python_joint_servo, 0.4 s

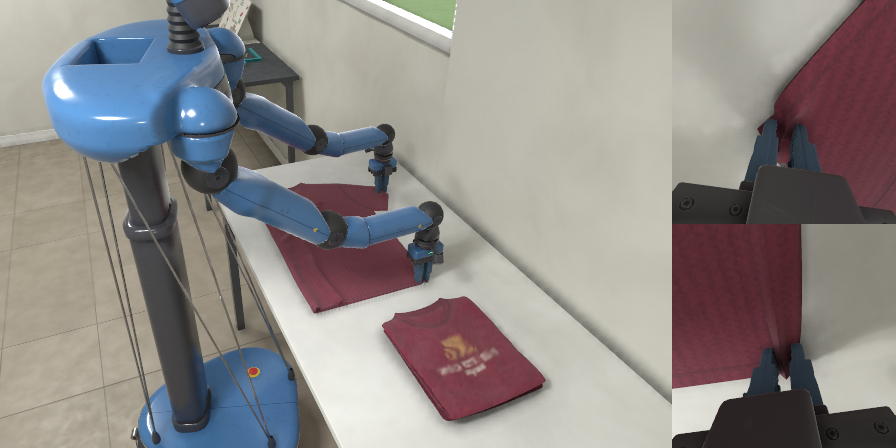R joints -22 42 46 0 -88 -87, 627 0 15, 1 0 -100, 95 32 1, 16. L joints 31 46 39 0 -85 -102, 594 524 14, 1 0 -100, -95 -32 -1, 16. Torso joints 662. Base. Camera 228 -1208 1050, 9 82 -56, 99 -10 2
right.servo_j([-0.376, 0.740, 0.802, -0.002, -1.538, -1.519])
right.gripper.move(0.016)
left.servo_j([0.542, 0.803, 0.682, 0.004, -1.482, -1.787])
left.gripper.move(0.016)
torso.move(0.662)
base.move(0.000, 0.000, 0.000)

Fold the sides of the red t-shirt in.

right.servo_j([-0.374, 0.719, 0.828, 0.001, -1.547, -1.521])
right.gripper.move(0.008)
left.servo_j([0.544, 0.781, 0.712, 0.002, -1.494, -1.790])
left.gripper.move(0.007)
